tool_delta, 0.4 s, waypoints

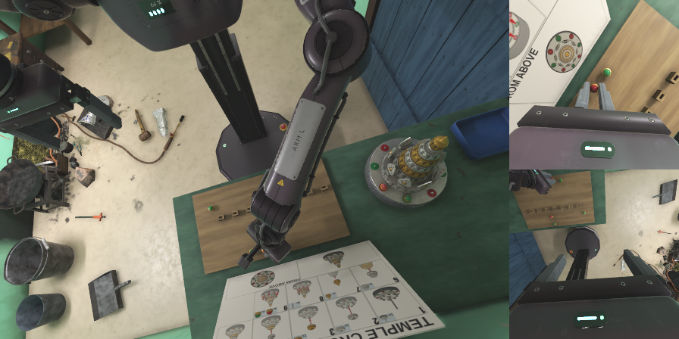R -360 322 197, 0 100 0, -97 0 -24, 110. L -114 736 10, -24 94 -24, -69 0 72, 16. Base. Camera 778, -18 93 32, 98 19 0

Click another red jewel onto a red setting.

R499498500 L398502381498501503484 B500500500
